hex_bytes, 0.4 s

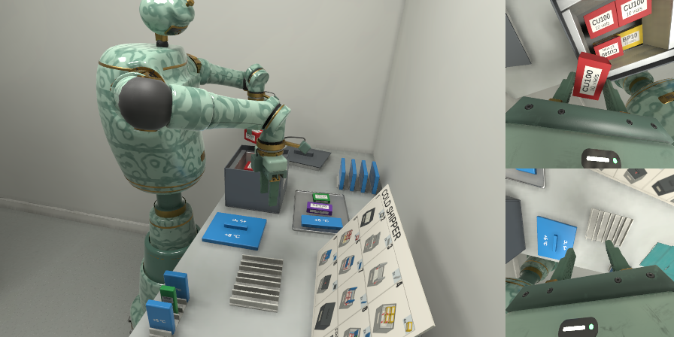R 48 406 684, 0 100 0, 29 0 -96, 56. L 17 393 1176, -1 100 1, -74 0 -68, 51. Base. Camera 1498, 1 44 90, 100 -2 0

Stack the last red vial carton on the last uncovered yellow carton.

8008008008008008007D794A98F7E081080BBB08F0800800800
